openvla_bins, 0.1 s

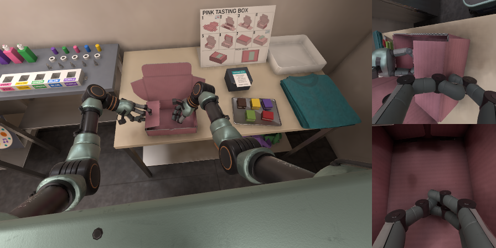R -53 -30 856, -53 44 72, -7 -87 48, 0, tips 0 -3 142, 12 -2 144, -12 -3 138. L -178 -34 783, 72 30 62, -69 40 61, 10, tips 0 31 138, 12 22 97, -12 -13 144. Base. Camera 747, 0 -49 -87

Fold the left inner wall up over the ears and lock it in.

128 128 128 128 128 128 0 128 128 128 128 128 128 128 128 128 129 129 130 126 117 132 20 128 128 128 128 128 128 128 126 130 128 128 128
